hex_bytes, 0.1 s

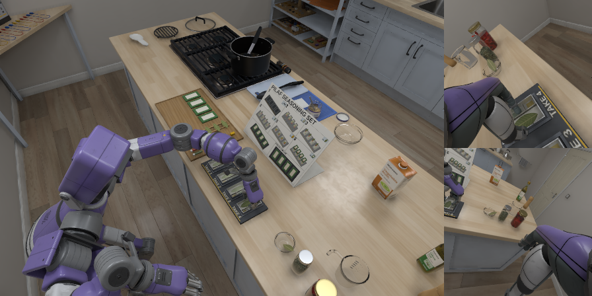R -125 783 194, 0 100 0, 100 0 0, 96, tips 15 -12 123, 21 106 124, 4 106 125, -13 107 122. L 105 1002 572, -9 98 17, -48 -19 86, 15, tips 15 -25 124, 15 -66 126, 6 -44 69, -10 -41 61. Base. Camera 1953, 0 75 66, 100 0 0

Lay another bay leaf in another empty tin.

800800800800800800000800800800800800800800800800800800800800800800800800800CB7800800800800800800800800800800800800800800800
